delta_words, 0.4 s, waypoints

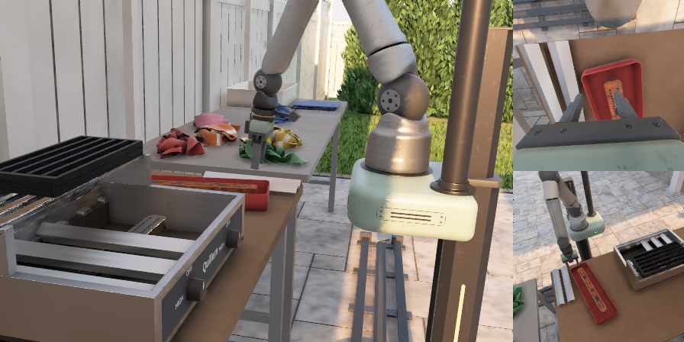R 15 356 1443, -9 100 2, -22 0 -97, 58. Camera 441, 1 26 97, 100 -3 0

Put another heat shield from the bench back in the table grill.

R right 38 down 14 away 79 tipaway 0
